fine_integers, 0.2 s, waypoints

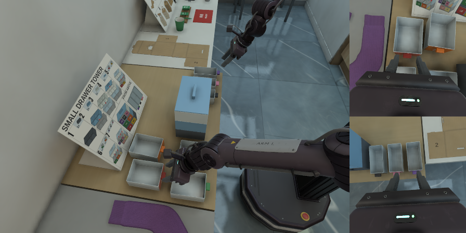R 509 -300 148, 50 0 -87, 0 -100 0, 48. L 688 292 82, 57 -1 -82, -1 -100 0, 47. Base. Camera 584 577 812, 13 -59 -79, -98 -17 -4
50853,-29952,14803,30322,18,8100,4758,68778,29151,8206,29938,-110,9396,4746,0,0,0

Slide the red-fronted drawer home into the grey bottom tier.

50755,-29944,14811,30331,13,8100,4758,69271,29236,5206,29956,-104,9345,4746,12,11,2
